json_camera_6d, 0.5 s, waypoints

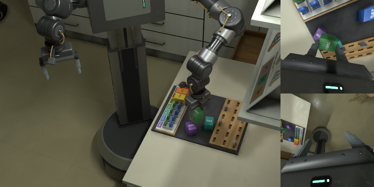R -291 -78 1622, 7 70 72, -97 20 -10, 110. L 260 90 1966, 7 70 71, 82 -45 36, 51. Base. Camera 1606, -7 -70 -71
{"right": {"position": [-0.291, -0.078, 1.622], "rotation": [0.217, 0.690, -0.691, -0.974, 0.203, -0.103], "gripper": 0.110}, "left": {"position": [0.260, 0.090, 1.966], "rotation": [-0.573, -0.555, 0.603, 0.816, -0.451, 0.361], "gripper": 0.051}, "base": [0.000, 0.000, 0.000]}

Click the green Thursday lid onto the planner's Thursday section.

{"right": {"position": [-0.291, -0.078, 1.622], "rotation": [0.217, 0.689, -0.692, -0.974, 0.203, -0.103], "gripper": 0.110}, "left": {"position": [0.200, 0.035, 2.026], "rotation": [0.082, -0.720, 0.689, 0.994, 0.011, -0.107], "gripper": 0.040}, "base": [0.000, 0.000, 0.000]}
